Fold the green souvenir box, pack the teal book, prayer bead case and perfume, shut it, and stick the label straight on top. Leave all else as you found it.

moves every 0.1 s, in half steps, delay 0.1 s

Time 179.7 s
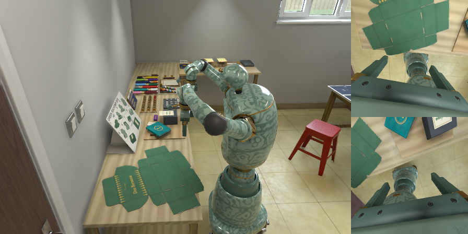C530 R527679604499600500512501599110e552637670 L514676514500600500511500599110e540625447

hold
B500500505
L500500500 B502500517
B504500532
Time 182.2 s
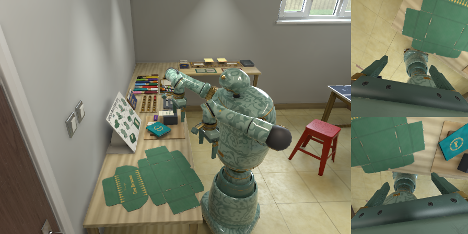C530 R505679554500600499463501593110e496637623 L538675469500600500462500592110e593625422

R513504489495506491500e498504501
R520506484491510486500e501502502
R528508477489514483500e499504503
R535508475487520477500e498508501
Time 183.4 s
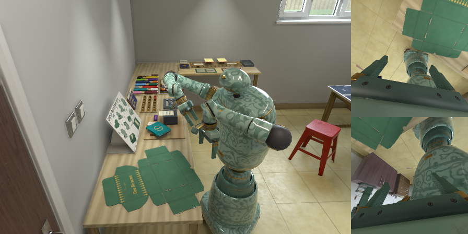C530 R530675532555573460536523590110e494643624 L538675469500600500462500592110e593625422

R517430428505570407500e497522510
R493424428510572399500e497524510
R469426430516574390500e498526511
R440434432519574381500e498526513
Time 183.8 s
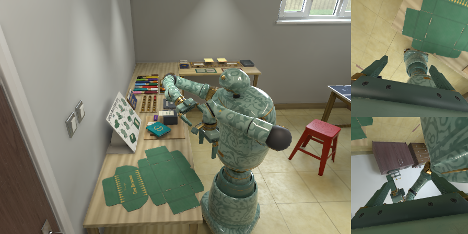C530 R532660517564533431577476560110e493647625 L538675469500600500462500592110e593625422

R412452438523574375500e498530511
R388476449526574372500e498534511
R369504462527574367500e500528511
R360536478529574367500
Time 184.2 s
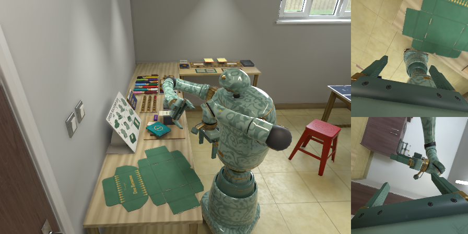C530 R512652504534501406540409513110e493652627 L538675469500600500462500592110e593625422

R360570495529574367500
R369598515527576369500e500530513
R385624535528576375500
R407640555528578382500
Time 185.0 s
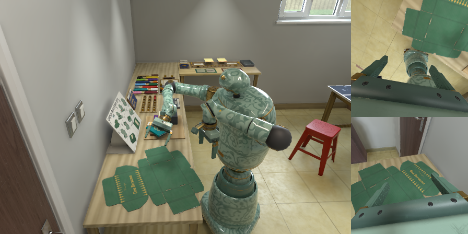C530 R471700519464555425407477527110e493663631 L538675469500600500462500592110e593625422

R526620601538568427500e501514504
R538602601537562438500e501514504
R546584598538556446500e501512504
R549568591536548453500e501508504
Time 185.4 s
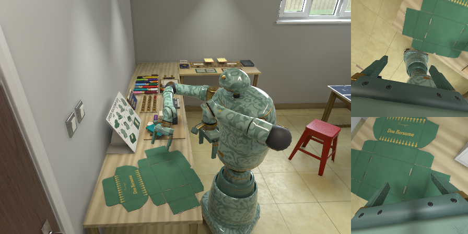C530 R477724540473587459426509567110e494666633 L538675469500600500462500592110e593625422

R549552582533542463500e502508499
R547540572532536470500e501508504
R541528562529528475500e500508500
R535520551524522479500e500506500
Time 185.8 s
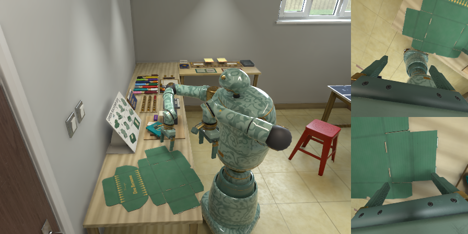C530 R487735556490599486452507587110e495668634 L538675469500600500462500592110e593625422

R527512539518518485500e501502502
R520508527514512491500e500504500
R512504517509506495500
hold
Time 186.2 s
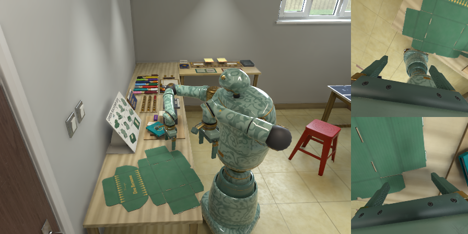C530 R492738564499600499462501593110e495669634 L538675469500600500462500592110e593625422

R501500502502502499500
hold
hold
R503498501499498498460 L499522498
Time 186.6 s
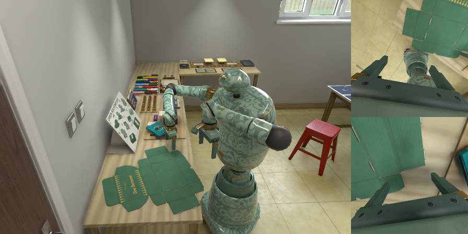C530 R492738564500600500463500593110e495669634 L538675469500600500462500592110e593625422

R503498501497498499460 L497546497
R502498499498500501460 L494572494
R502498499500500500460 L489588493500500500460
R502498499500500500460 L489596493500500500460
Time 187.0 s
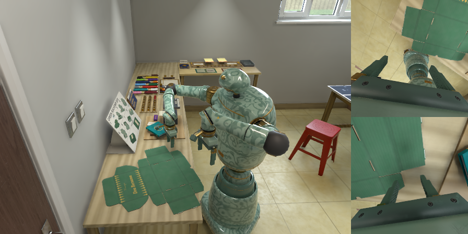C530 R492737564500600499463501593043e495669634 L537687468500600500462500592110e591630420

R500500500500500500470 L492596494500502500460
L492594494499502503460
L491596493499500503460
L491596493500500500466
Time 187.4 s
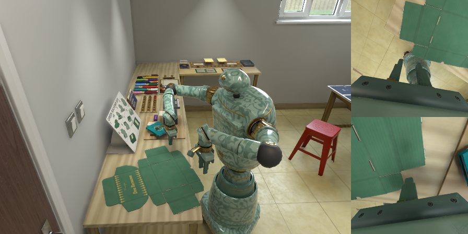C530 R492738564500600499463501593000e495669634 L534707466500600500463500593023e586640417

L492596494
L492596496
L494594496
L497574497
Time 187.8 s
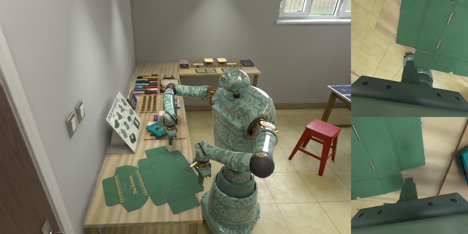C530 R492738564500600499463501593000e495669634 L533726465501600500463500593000e581652416

L502550499
L502524499
L500508500
hold
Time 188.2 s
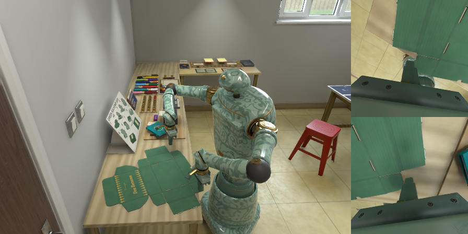C530 R492738564500600499463501593000e495669634 L532738465501600500463500593000e579659416

hold
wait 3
L503496501
hold
hold
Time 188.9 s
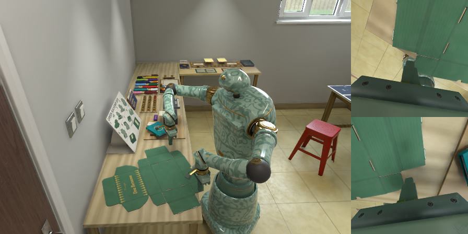C530 R492738564500600499463501593000e495669634 L532737465500600500463500593000e579659416

L500500500
hold
R503510497 L499510503
R507530489 L496530506500502500500
R506544487 L496544506
R502542493 L497542503
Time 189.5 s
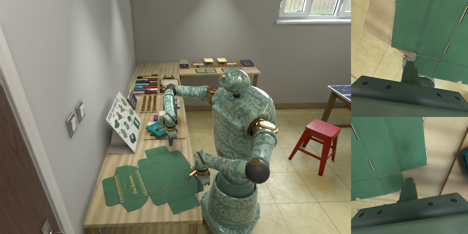C530 R493740563500600500463501593000e494671633 L532740466500600500463500593000e577661416

R501534497 L501534502
R502524499 L503524501
R500514500 L503516501
R500506500
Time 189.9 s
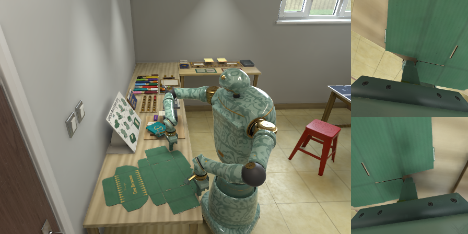C530 R493748562501600500463501593000e494675631 L531748466501600500463500593000e576665417

hold
L500506500500500500500
hold
hold
R505502490 L497502510
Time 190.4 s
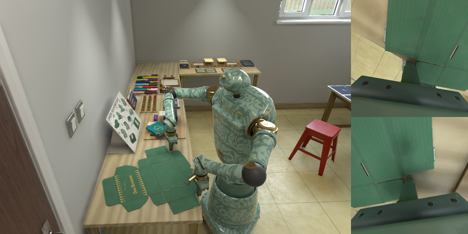C530 R493748562500600499463501593000e494676631 L531748466500600500463500593000e576665417

R508500482 L494500519
R507500483 L493498517
R503496490 L495494510
R505484490 L496482512
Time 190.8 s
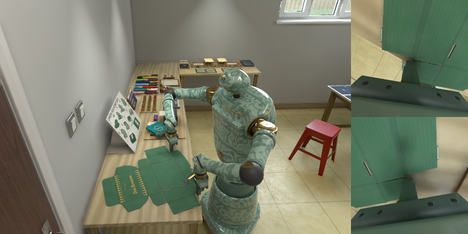C530 R494748560500600500463500593000e493676629 L531748468500600499464501593000e574665418

R506470487 L496470512
R509460484 L495460517
R510460480 L493460522
R510466480 L491466522
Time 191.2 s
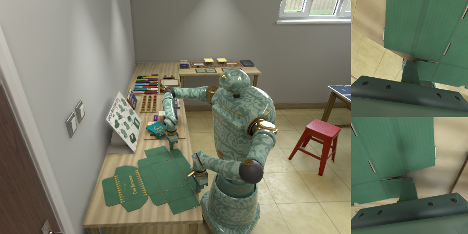C530 R494743559500600501463499593000e492673628 L530743468501600498463502593000e573662418

R509478484 L493478517
R500500506 L504500494
R491522529 L513522472
R489536529 L513536470
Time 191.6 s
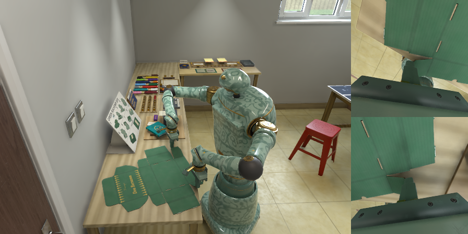C530 R495739558500600500463500593000e492670628 L530738470500600499463501593000e573659419

R497540514 L507540485
R504530492 L498530507
R508512480 L493512522
R508490482 L493492522
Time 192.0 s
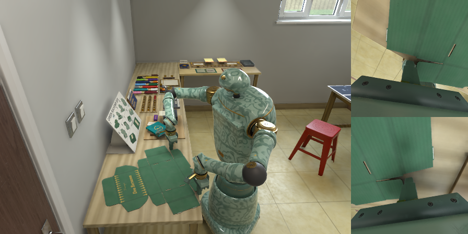C530 R494747561501600500463501593000e494675631 L531746467500600500464500593000e575664417

R506476487 L497476514
R507468483 L495466517
R510464480 L493464522
R512464474 L490464527
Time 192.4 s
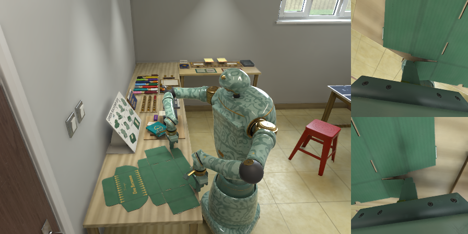C530 R494743559500600500463500593000e492673628 L530742469500600499463501593000e573662418

R513466470 L488466532
R515468465 L486470537
R516472460 L484474540
R517480458500500500500 L483480542
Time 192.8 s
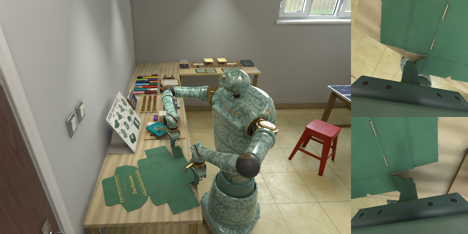C530 R497735553500600500463500593000e490668623 L528735475500600499463501593000e569657421

R518484455498500501500 L485484546503500501500
R520494455493500498500 L485494546508500504500
R518504455488500496500 L483502547513500506500
R518516455483500493500 L484514544517500507500
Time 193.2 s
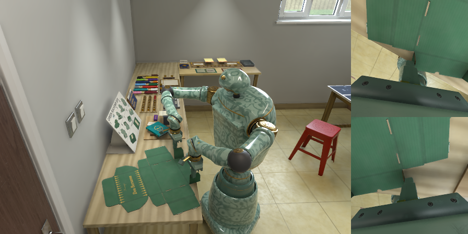C530 R500732544501600498463502593000e488666614 L524732484499600501463498593000e562655426

R517524460478500491500 L485522541522500507500
R515530465476500492500 L488528536522500509500
R513532472478500493500 L491532529520500510500
R512534479485500495500 L493534522515500505500
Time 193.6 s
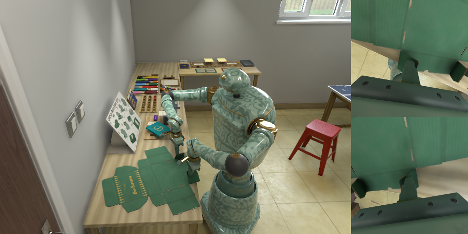C530 R504737535507598484463517591000e488674614 L521736493494599515464484592000e561662426

R507534485492500496500 L497534514508500504500
R505530490 L497530510
R502524495 L500524506
R502516499 L501516504
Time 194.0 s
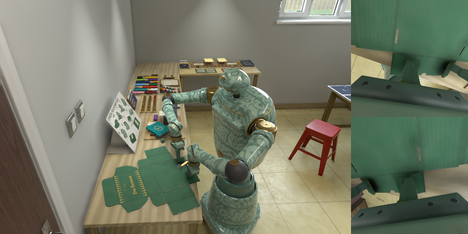C530 R505744532509597477464525590000e489680614 L519743496491597522465476590000e561669426

R500510500 L501510502
hold
R502498499 L500498500
R503476497503500501500 L499476504499500498500
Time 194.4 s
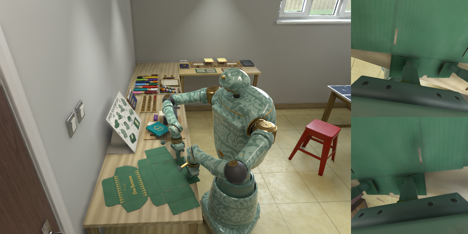C530 R505746531509597477464525590000e490682613 L519745497491597522465476590000e561671427

R502450493505500502500 L494448506497500497500
R491424486505500502500 L484422504493500498500
R473414484508500504500 L470414494490500497500
R440436486510500503500 L447438470492500496500
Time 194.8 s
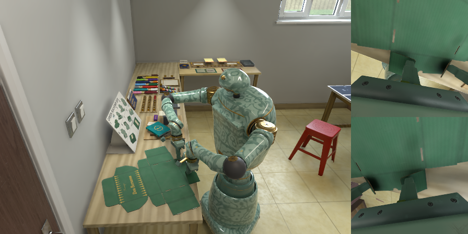C530 R505737530508598480464522591000e488675611 L518736497492598520464479591000e559664428

R409468490510500503500 L427470445492500496500
R393492504510500503500 L426496423492500496500
R392504520508500504500 L435506413490500497500
R396510529508500504500 L444512408490500497500
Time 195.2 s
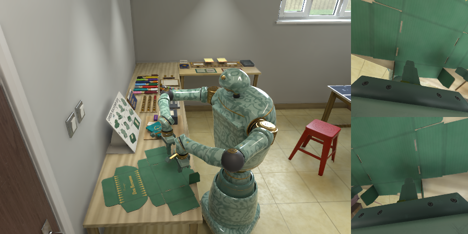C530 R488728528506599487463515592000e487668606 L504728487495599514464485592000e557658430

R396512531508500506500 L445514407490500497500
R394512531508500506500 L445516405490500495500
R394514531510500505500 L445518405488500496500
R398518535510500505500 L449520406489500498500
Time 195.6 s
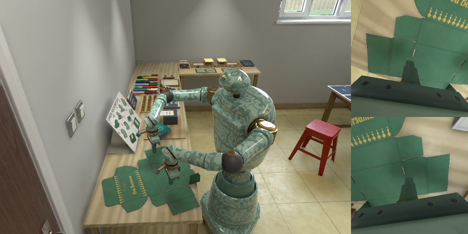C530 R465731534504600492463509592000e487669605 L492730467498600508464492593000e556661431

R409522537508500506500 L459526409490500497500
R437528537506500504500 L481530428491500499500
R469530532506500504500 L501532455494500500500
R491520522 L509520478
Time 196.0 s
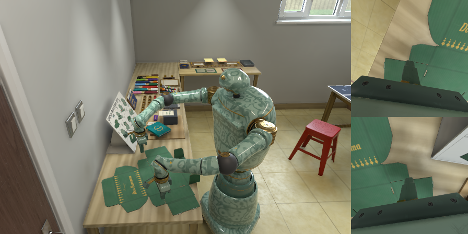C530 R446735541502600498463502593000e487672600 L483735449500600502464498593000e553666434

R499508509
L502500499498500501500
L500500500
R502502499 L498502501
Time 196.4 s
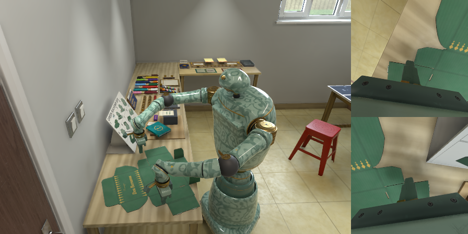C530 R445738544501600500463500593000e487673601 L484738446500600500464500593000e554668433

R502520495 L495520498
R504538492500502500500 L490540495
R502542493 L491544499
R502534493 L495534504
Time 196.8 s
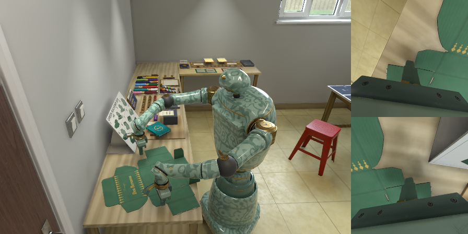C530 R445742543501600500463500593000e487676600 L483742445500600500464500593000e552671435

R504522494 L498522507
R506512492 L499514509
R505506490 L496506512
R506504487 L495506517
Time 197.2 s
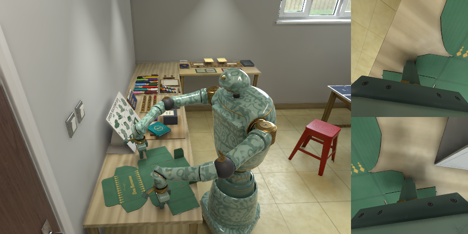C530 R446748542500600500464500593000e488679597 L482747446500600500464500593000e551674437

R505502490 L495504517
R502498493 L497502516502502499500
R502486495 L495490517
R501472497 L496474512
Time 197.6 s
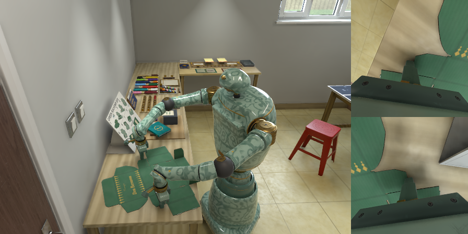C530 R447748539500600500463500593000e488679596 L481747448500600499464501593000e550674438

R502462495 L497462510
R505460490 L499460509e498472501
R506466487 L496466512
R504476492 L496476508
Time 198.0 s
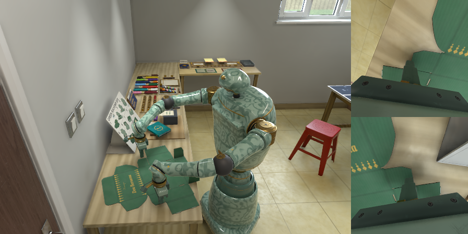C530 R447741538500600500464500593000e487675596 L480741450500600500464500593000e549670438

R497498516 L508498487
R488520536 L515518465
R488536532 L514536467
R495540515 L508542487
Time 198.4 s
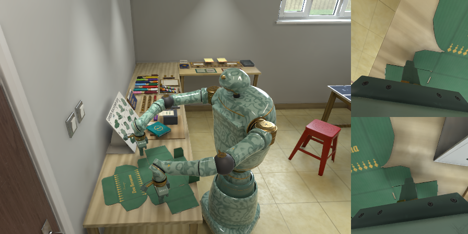C530 R446741541501600500464500593000e487675598 L481740448500600500464500593000e551669437

R504530494 L498530507
R510512480 L493512522
R510492480 L493492522
R506478487 L496478512
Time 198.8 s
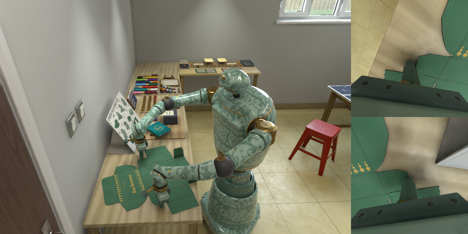C530 R446747540501600500464500593000e488678597 L481746448500600500464500593000e550673438

R505466490 L498466511
R506462487 L495462517
R510462480 L493462522
R510464475 L492464524
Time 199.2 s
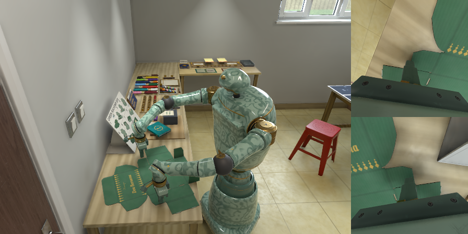C530 R447741538500600500464500593000e487675596 L480740451500600500464500593000e549670438

R511466471 L489466529
R516470467 L487470534
R516476462 L484476540
R517486460 L487484541
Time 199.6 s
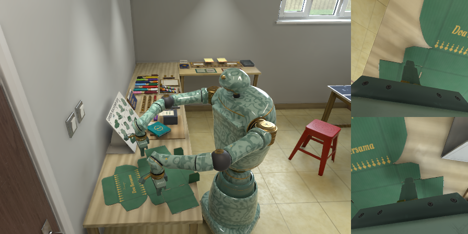C530 R450734531501600500464500593000e487672592 L478734457500600500464500593000e547666441

R510492475 L492492526
L497498510
R502498499
hold
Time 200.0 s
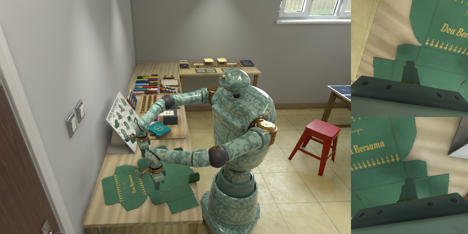C530 R452732526501600500464500593000e488671587 L476731462500600500464500593000e544666445

hold
hold
hold
R501498502
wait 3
R508502482493500498500 L496502518508500504500
R516506462486500497500 L488508538513500506500
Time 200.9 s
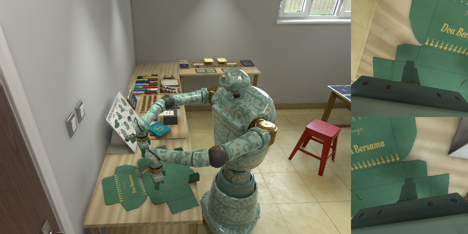C530 R452732526501600500463500593000e488671587 L476732462500600500464500593000e544666445

R520516455481500494500 L486516543517500507500e494512508
R517524460480500492500 L485520541520500508500
R515528465478500491500 L488528536522498509500
R513532470480500492500 L492532531522500507500
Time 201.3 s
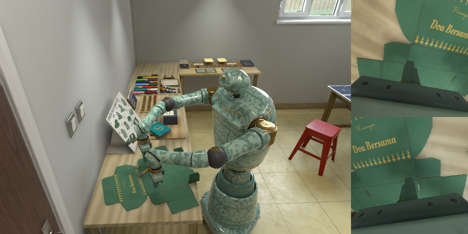C530 R455735518505599488464513592000e488675586 L473735470496599511464488593000e544668446

R510534480485500495500 L495534521515500505500
R507532485 L495532517508500504500
R505528490 L497528510
R504522494498500501500 L498522507
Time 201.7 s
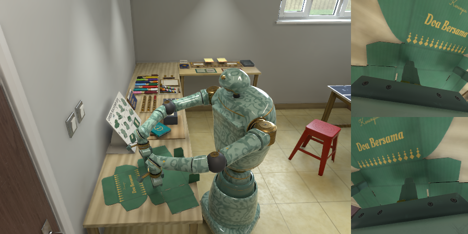C530 R457742513509597478465524590000e490681585 L471742476492597522465476591000e544675447

R504514499 L501514504
R503508501 L501508502
hold
R502496499 L501496502
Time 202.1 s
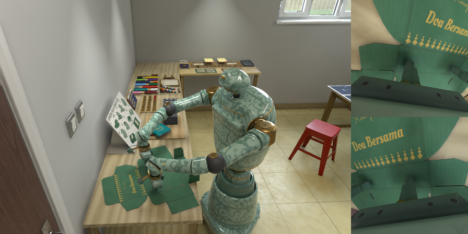C530 R457746512509597477465525590000e490683585 L470745476491597523465476591000e544677448

R501472496503500501500 L499474504497500499500
R506446494505500502500 L501446508496500499500
R521422499507500502500 L514420514493500498500
R540414511508500504500 L534412518492500496500
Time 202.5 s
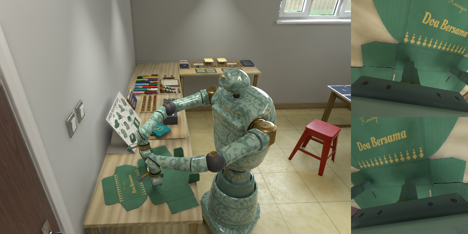C530 R458741511508597479465523591000e490680584 L470740477492597521465477591000e543674448

R560438536508500504500e485450554 L565434515490500497500e528438454
R570470566510500503500 L594466500490500497500e545450437
R549496591511500500500 L598492465492500496500e556468431
R517506607509500501500 L583504430492500494500e563486433
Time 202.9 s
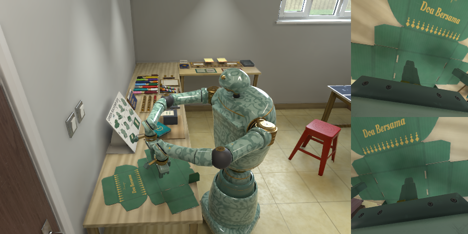C530 R469728518505599484464517592000e487670595 L483728480493599514464484592000e549662438

R494512615509500501500 L571512409492500494500
R485514618511500500500 L567514402492500494500
R483514619511500500500 L566514400490500495500
R483514619510500503500 L565514398490500495500
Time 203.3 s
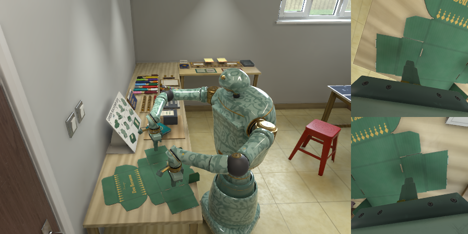C530 R469730541503599490464510593000e488669614 L499729463496600509464490593000e563661425

R482518617510500503500 L564516399490500495500
R482522609510500503500 L558522407492500494500
R482528581509500501500 L543528429492502496500
R486530550 L524530453495500498500
